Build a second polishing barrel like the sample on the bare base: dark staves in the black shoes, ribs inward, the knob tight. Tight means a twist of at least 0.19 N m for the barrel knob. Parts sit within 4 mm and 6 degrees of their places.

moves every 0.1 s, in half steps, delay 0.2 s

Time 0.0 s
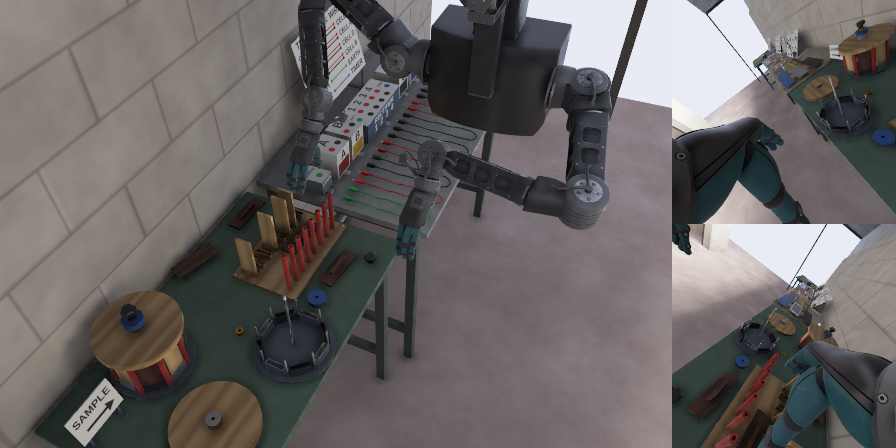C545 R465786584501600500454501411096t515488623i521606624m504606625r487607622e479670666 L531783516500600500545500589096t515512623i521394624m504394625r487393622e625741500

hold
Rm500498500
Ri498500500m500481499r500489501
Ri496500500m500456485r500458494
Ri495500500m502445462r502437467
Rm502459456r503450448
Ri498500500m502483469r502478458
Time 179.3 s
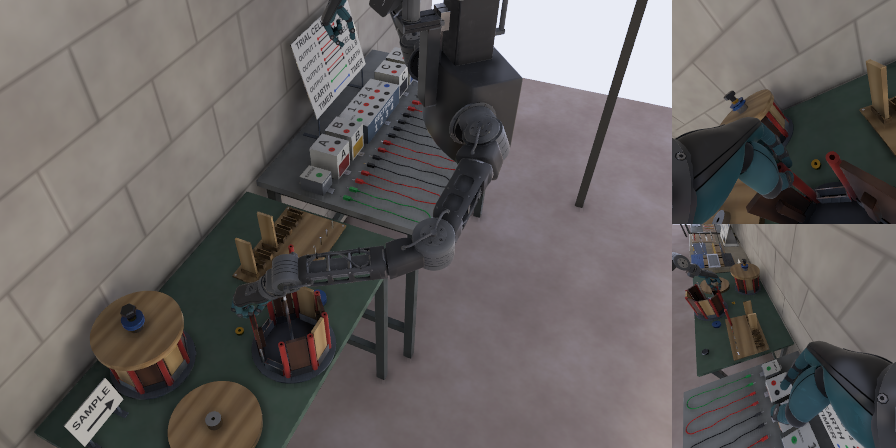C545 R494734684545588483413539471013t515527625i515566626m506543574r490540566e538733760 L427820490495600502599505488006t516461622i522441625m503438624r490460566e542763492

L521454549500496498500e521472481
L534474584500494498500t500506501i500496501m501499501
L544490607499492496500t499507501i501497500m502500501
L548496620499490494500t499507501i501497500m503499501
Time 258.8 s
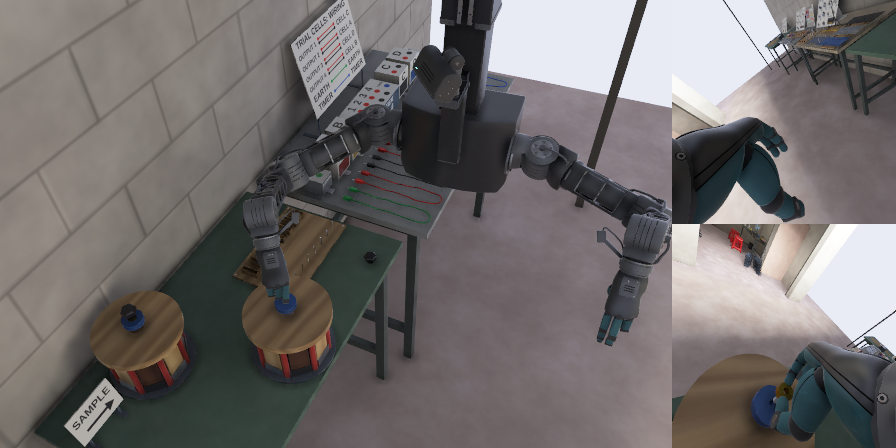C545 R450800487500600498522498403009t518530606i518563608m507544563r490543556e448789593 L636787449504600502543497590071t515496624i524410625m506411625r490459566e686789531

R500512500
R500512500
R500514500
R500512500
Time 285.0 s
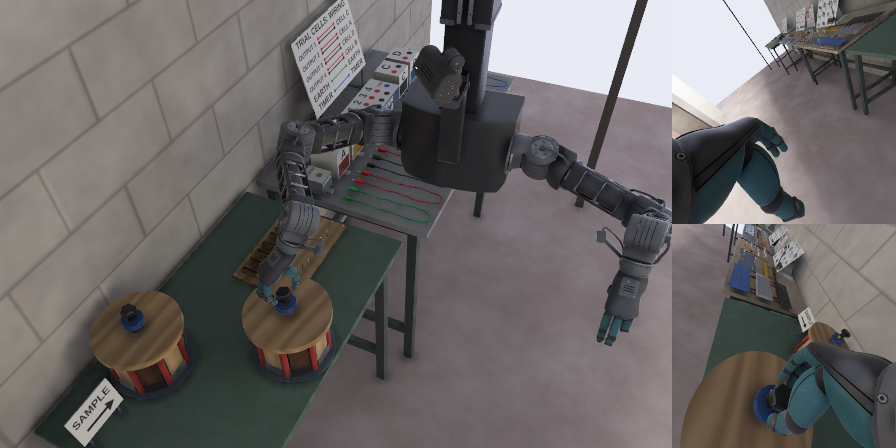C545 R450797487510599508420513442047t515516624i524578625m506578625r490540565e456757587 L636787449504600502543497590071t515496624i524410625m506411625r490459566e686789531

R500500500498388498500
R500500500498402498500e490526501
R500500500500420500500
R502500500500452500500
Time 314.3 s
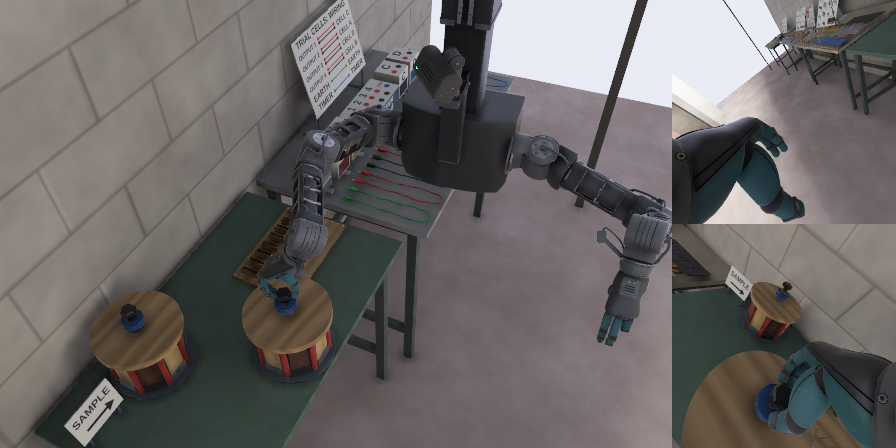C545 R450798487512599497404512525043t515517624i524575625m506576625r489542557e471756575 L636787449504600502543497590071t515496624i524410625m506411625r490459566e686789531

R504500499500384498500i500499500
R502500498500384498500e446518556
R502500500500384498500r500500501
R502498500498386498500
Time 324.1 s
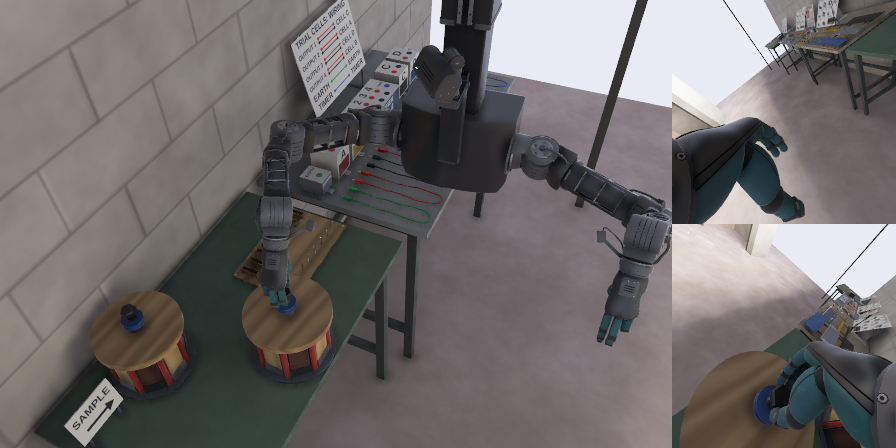C545 R451798487502599513478513403033t514523625i524570626m507570626r490540566e449761595 L636787449504600502543497590071t515496624i524410625m506411625r490459566e686789531

R496500501500588500500t506532488r500500497e525472478
R496498501500596500500t507532488m499480492r500500497
R496498503500596500500t509532488
R496498503500584502500t511533488r500500497e542484457
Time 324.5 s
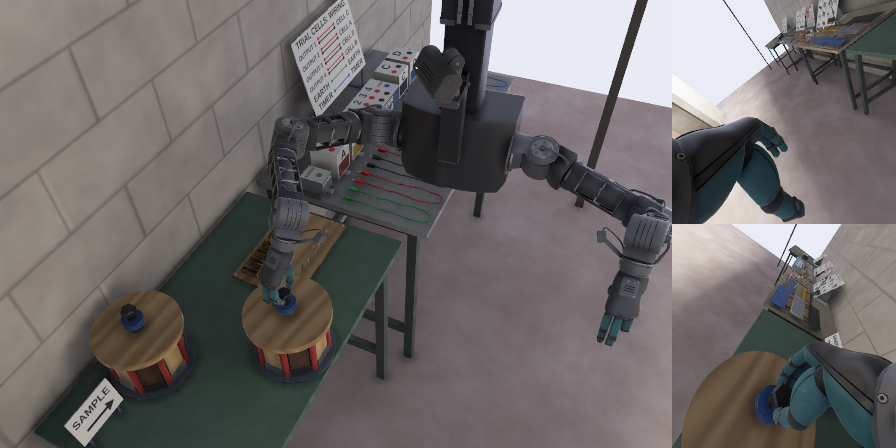C545 R451798487508599509433513426029t510525624i525567625m508570625r490540563e452757593 L636787449504600502543497590071t515496624i524410625m506411625r490459566e686789531

R497498505502568502500t514533488i497486496r500501497
R497498507502542500500t519533488i497488496m495477491
Rt519533487i497487496m497481492r500501498
Rt520533487m498483493r500501498
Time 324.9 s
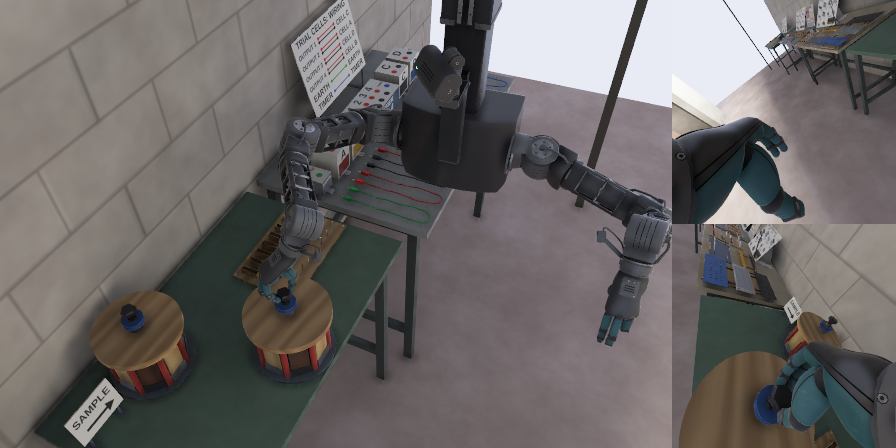C545 R450798487511599504406512467027t505525623i525565624m508568625r490540559e460754585 L636787449504600502543497590071t515496624i524410625m506411625r490459566e686789531

Ri496485495m500485494
Rt514525493i497489497m500488496
Rt506509499i499496499m500496499r500500501
R502500498t500499500i500501500m500501500
R502500498t500497500i500503500m500503500
Rt501495500i500505500m500505500
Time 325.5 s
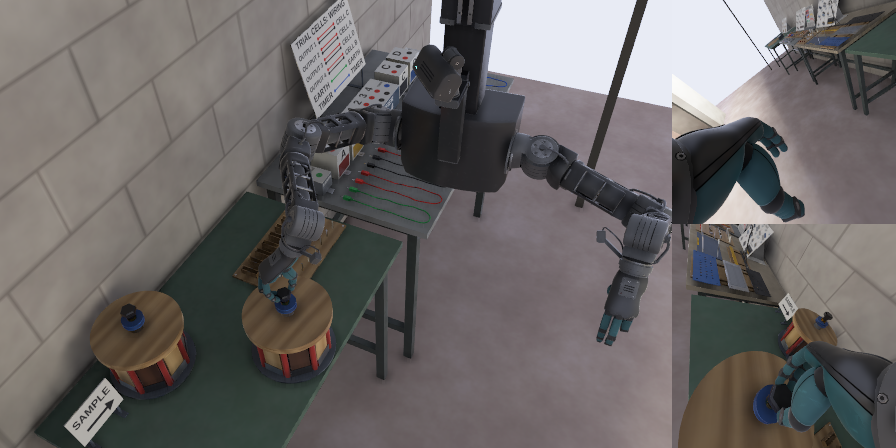C545 R450798488511599503404512473027t505525623i526566625m505567625r490542557e460754585 L635787449504600502543497590071t515496624i524410625m506411625r490459566e686789531

Rt506484500i500516500m500516500r500499504
Rt509485500i499514500m501517500r500499505
Rt507492501i498509500m501509500r500499506
Rt504500501m501500500r500499504
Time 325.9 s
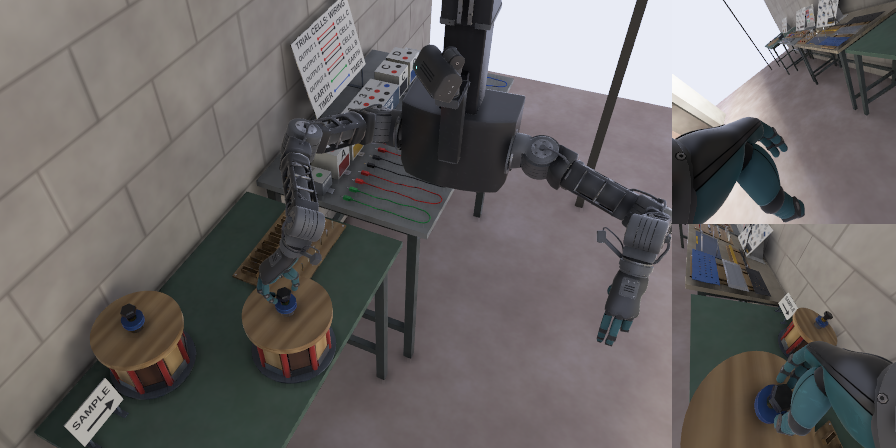C545 R450798487512599504404512474049t508514624i526577625m505579625r490541560e461754584 L636787449504600502543497590071t515496624i524410625m506411625r490459566e686789531

Rr500500503
Rr500500502
Rt501501500
hold
hold
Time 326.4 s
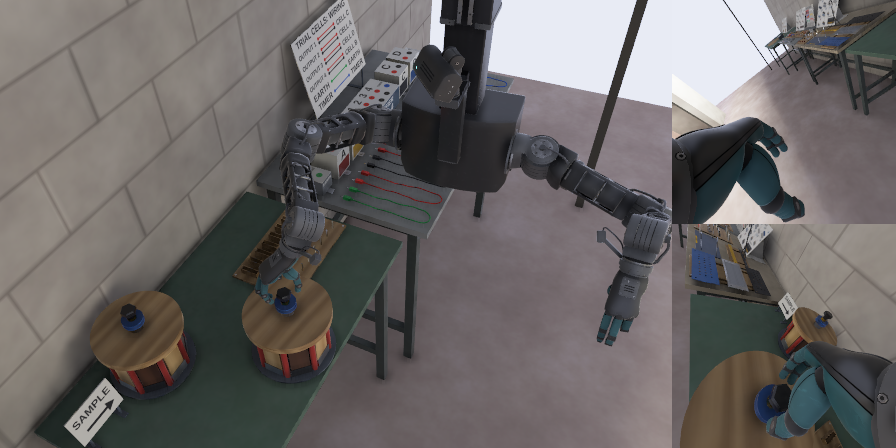C545 R450798487512599504404512474056t514511624i524582625m506582625r490540566e461754584 L636787449504600502543497590071t515496624i524410625m506411625r490459566e686789531

R500496500
R500478500
R498454500
R491428505492506499500
R483412511482512499500e497464523
R476404518472520500500
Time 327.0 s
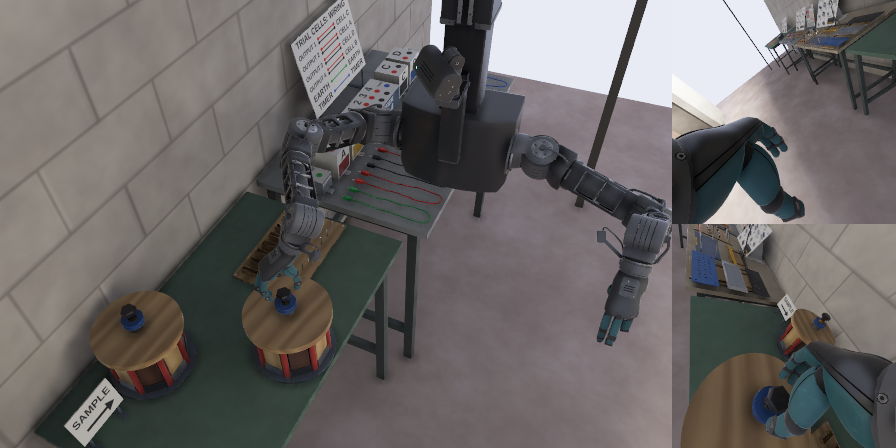C545 R450794488512599504404512474056t515512624i524582625m506582625r490540566e462752584 L636787449504600502543497590071t515496624i524410625m506411625r490459566e686789531

R475404520470522500500
R478418517474518502500
R483438511482512501500
R493466505
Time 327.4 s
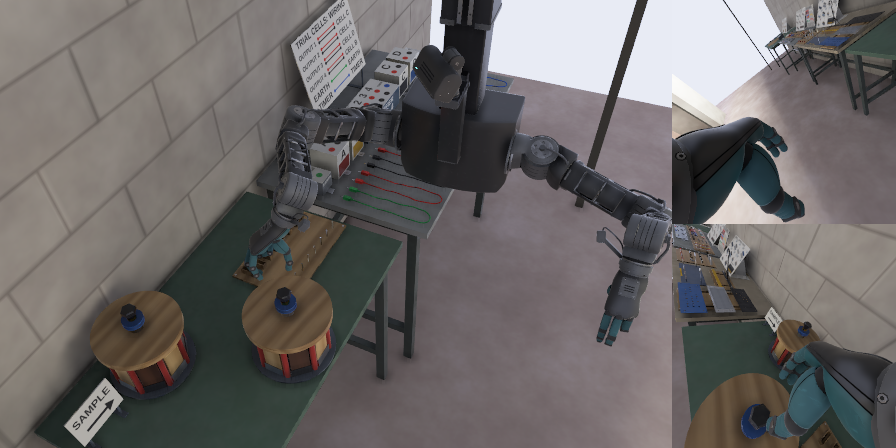C545 R446775490511598486402509483056t515512624i524582625m506582625r490540566e460746590 L635787449504600502543497590071t515496624i524410625m506411625r490459566e686789531

hold
R500500500500500500500
hold
hold
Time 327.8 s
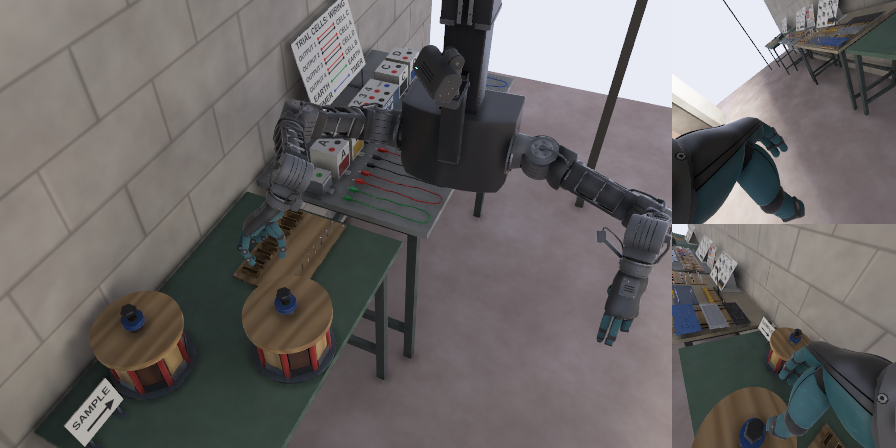C545 R443766491510597477401508488056t515512624i524582625m506582625r490540566e459743593 L636787449504600502543497590071t515496624i524410625m506411625r490459566e686789531

R500500500
hold
hold
hold
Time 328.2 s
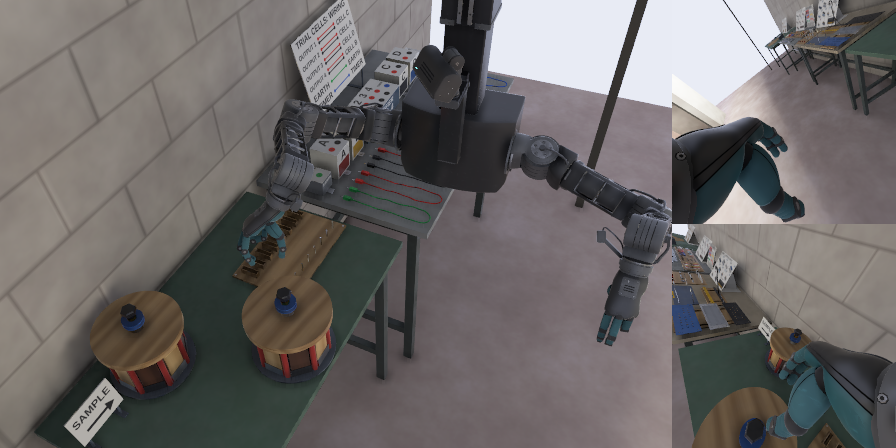C545 R443767491510597477401508488056t515512624i524582625m506582625r490540566e459744593 L636787449504600502543497590071t515496624i524410625m506411625r490459566e686789531

hold
hold
hold
hold
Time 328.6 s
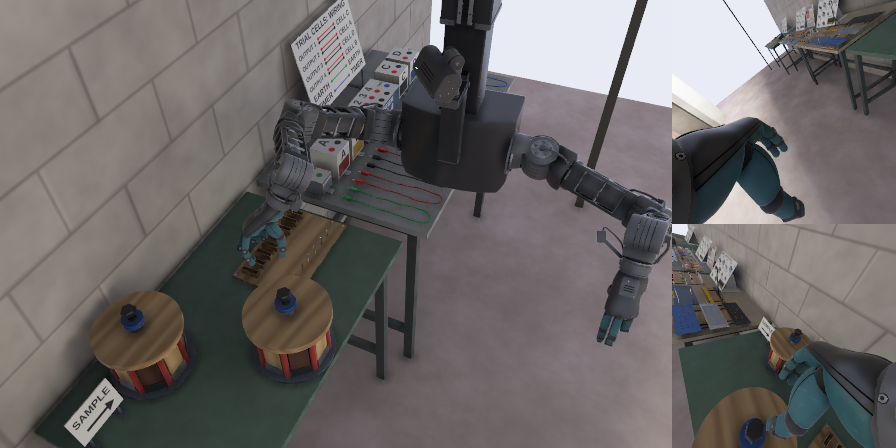C545 R443767491510597477401508488056t515512624i524582625m506582625r490540566e459744593 L636787449504600502543497590071t515496624i524410625m506411625r490459566e686789531

done
